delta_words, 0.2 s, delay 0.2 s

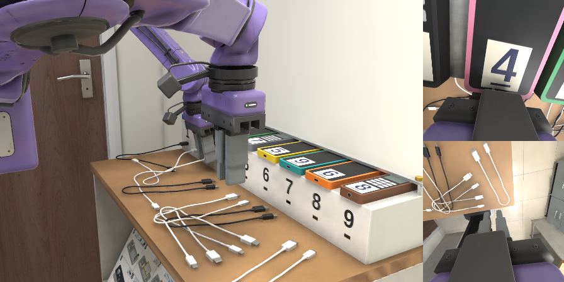R 27 214 584, 0 100 0, 46 0 -89, 14. L -14 345 1072, 16 98 8, 47 0 -88, 27. Base. Camera 387, 0 27 96, 100 0 0

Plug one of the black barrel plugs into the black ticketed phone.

R right 0 L left 21 up 27 near 6 cw 10 tipleft 2 close 1 B500500500
